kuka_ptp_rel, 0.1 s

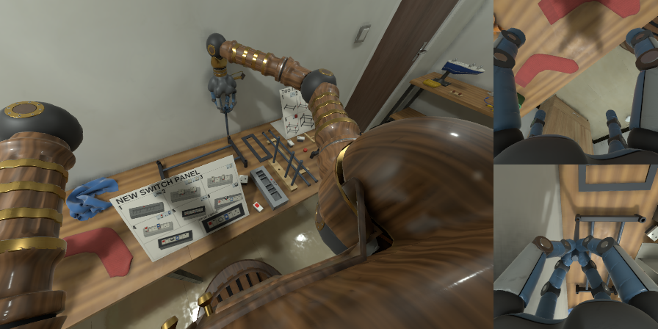R joints 44 89 -81 77 84 -97 -99, 809 -349 1042, 3 -3 -100, -66 75 -4, 6, tips 0 -13 178, 13 -1 178, 0 12 177, -13 0 178. L joints -15 95 75 117 -101 -101 -14, 470 566 1132, 0 0 -100, 0 -100 0, 195, tips 0 110 179, 110 0 179, 0 -110 179, -110 0 179. Torso joints 299. Base. Head -32 51. Camera 101 -41 1537, 53 -33 -78, -53 -85 0

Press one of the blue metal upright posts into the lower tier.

R: PTP_REL {A1 -0.04, A2 0.12, A3 0.11, A4 -0.26, A5 0.06, A6 -0.11, A7 -0.22}
R: GRIP(0.0)
